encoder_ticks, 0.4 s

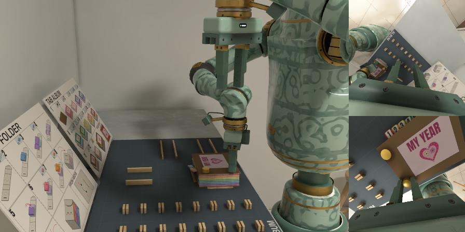R joints 70 1 -99 105 96 -107 159, 285 65 850, 0 0 -100, -32 -95 0, 20. L joints 105 73 -72 120 163 -144 -132, 368 346 1153, 1 -1 -100, 85 53 0, 34. Torso joints 344. Base. Camera 521 999 1266, -7 -96 -26, -100 7 0
2844,2062,926,3238,3143,830,3855,20,3243,2883,1230,3414,3897,415,550,34,344,0,0,2048

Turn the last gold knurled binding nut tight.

2835,2062,934,3237,3142,815,3501,35,3245,2883,1229,3413,3899,414,551,34,344,0,0,2048
